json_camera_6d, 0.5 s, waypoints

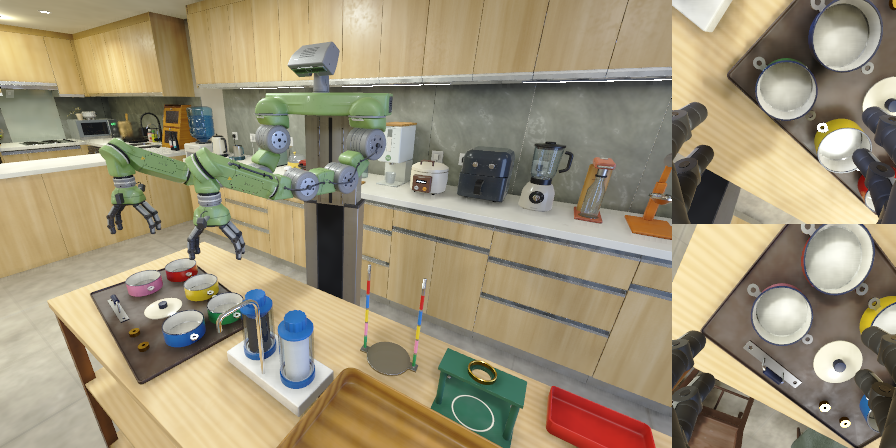R -683 15 1060, -1 93 36, 100 0 3, 115, tips 18 -66 147, 18 65 147, -18 65 147, -18 -65 147. L -343 83 899, -1 93 37, -100 0 -3, 114, tips 18 65 147, 18 -65 147, -18 -65 147, -18 65 147. Base. Camera 642, 1 -93 -37
{"right": {"position": [-0.683, 0.015, 1.060], "rotation": [-0.023, -0.363, 0.932, 1.000, 0.000, 0.025], "gripper": 0.115, "thumb": [0.018, -0.066, 0.147], "index": [0.018, 0.065, 0.147], "middle": [-0.018, 0.065, 0.147], "ring": [-0.018, -0.065, 0.147]}, "left": {"position": [-0.343, 0.083, 0.899], "rotation": [0.024, 0.365, -0.931, -1.000, 0.002, -0.025], "gripper": 0.114, "thumb": [0.018, 0.065, 0.147], "index": [0.018, -0.065, 0.147], "middle": [-0.018, -0.065, 0.147], "ring": [-0.018, 0.065, 0.147]}, "base": [0.000, 0.000, 0.000]}

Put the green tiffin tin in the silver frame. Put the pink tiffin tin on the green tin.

{"right": {"position": [-0.682, 0.150, 1.110], "rotation": [-0.032, -0.365, 0.930, 0.999, -0.006, 0.032], "gripper": 0.114, "thumb": [0.018, -0.065, 0.147], "index": [0.018, 0.065, 0.147], "middle": [-0.018, 0.065, 0.147], "ring": [-0.018, -0.065, 0.147]}, "left": {"position": [-0.341, 0.215, 0.952], "rotation": [0.024, 0.365, -0.931, -1.000, 0.003, -0.025], "gripper": 0.114, "thumb": [0.018, 0.066, 0.147], "index": [0.018, -0.065, 0.147], "middle": [-0.018, -0.065, 0.147], "ring": [-0.018, 0.065, 0.147]}, "base": [0.000, 0.000, 0.000]}
